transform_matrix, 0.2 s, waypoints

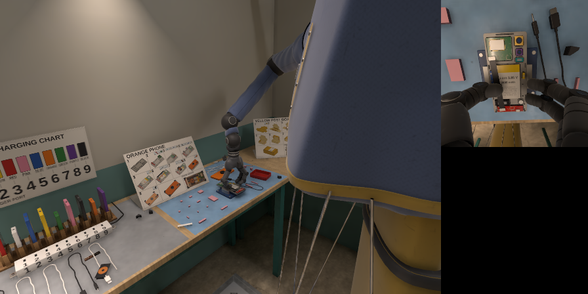R 463 -472 39, 0 0 -100, -57 -82 0, 40, tips 0 -32 158, 15 30 160, -15 31 160. Base. Camera 155 648 676, 30 -89 -33, -95 -30 -5
matrix: 0.821 -0.571 0.004 0.463 -0.571 -0.821 0.000 -0.472 0.003 -0.002 -1.000 0.039; gripper: 0.040; thumb: 0.000 -0.032 0.158; index: 0.015 0.030 0.160; middle: -0.015 0.031 0.160
base: 0.000 0.000 0.000

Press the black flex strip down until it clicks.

matrix: 0.784 -0.620 -0.002 0.461 -0.620 -0.784 -0.006 -0.471 0.002 0.006 -1.000 0.038; thumb: 0.000 -0.033 0.159; index: 0.015 0.031 0.160
